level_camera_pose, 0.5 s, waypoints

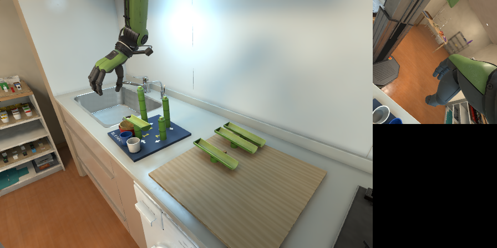R -287 229 690, -27 96 4, -62 -15 -77, 54, tips 15 12 124, 21 81 125, 4 82 125, -12 81 122. Base. Camera 532, -1 48 88, 100 3 0
R428557422473596504438485423054t500500500i500500500m500500500r500500500 B500500500

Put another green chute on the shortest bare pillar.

R429557422473596504438485423054m500501500 B369489598
